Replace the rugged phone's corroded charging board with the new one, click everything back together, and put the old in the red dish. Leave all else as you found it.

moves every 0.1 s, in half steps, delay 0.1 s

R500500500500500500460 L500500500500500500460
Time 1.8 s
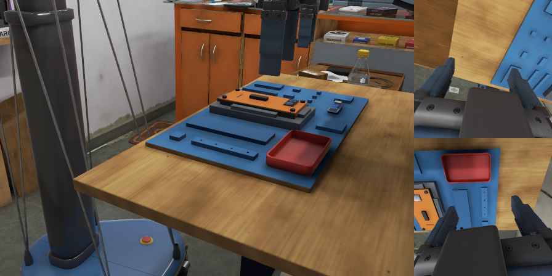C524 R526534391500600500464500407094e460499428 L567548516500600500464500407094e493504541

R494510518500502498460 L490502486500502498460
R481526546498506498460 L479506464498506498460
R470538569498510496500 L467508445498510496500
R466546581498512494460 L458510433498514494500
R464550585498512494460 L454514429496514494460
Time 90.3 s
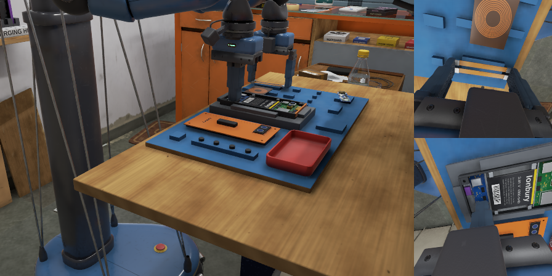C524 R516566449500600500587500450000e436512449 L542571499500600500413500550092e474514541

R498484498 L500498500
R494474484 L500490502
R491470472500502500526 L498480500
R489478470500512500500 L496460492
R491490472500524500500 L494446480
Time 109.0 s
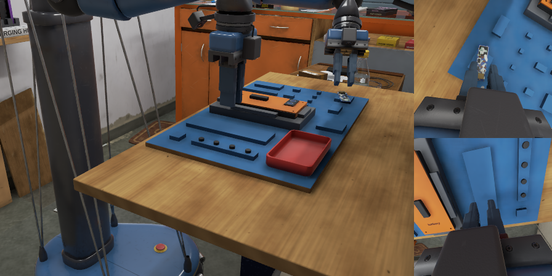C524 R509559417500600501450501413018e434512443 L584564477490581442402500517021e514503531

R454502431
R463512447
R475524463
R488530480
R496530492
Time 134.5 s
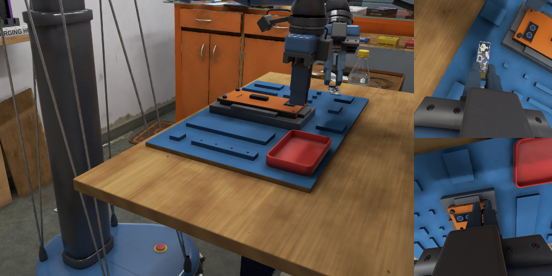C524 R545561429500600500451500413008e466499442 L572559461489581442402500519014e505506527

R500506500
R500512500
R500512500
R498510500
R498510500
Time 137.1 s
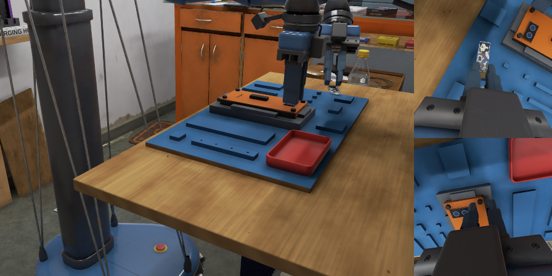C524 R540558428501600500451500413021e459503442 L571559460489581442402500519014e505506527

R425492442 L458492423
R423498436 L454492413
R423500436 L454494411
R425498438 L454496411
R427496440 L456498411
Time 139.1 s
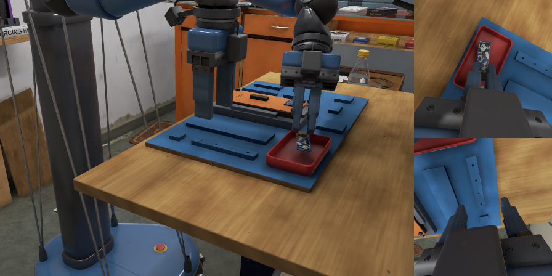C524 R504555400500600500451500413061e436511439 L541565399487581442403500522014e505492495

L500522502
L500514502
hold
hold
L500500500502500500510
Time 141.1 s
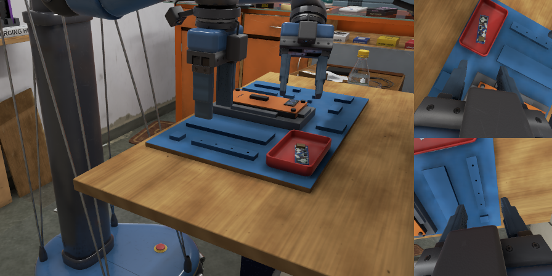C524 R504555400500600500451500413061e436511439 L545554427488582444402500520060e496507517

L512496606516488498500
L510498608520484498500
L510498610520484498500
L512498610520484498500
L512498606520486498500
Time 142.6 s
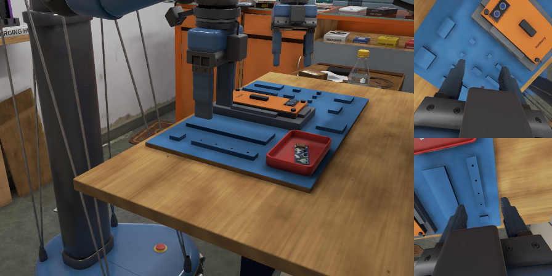C524 R504555400500600500451500413061e436511439 L549552470500594466400500500060e484513534

hold
hold
hold
hold
hold
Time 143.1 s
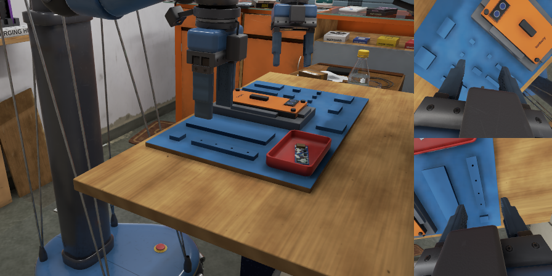C524 R504555400500600500451500413061e436511439 L549552470500594466400500500060e484513534

done
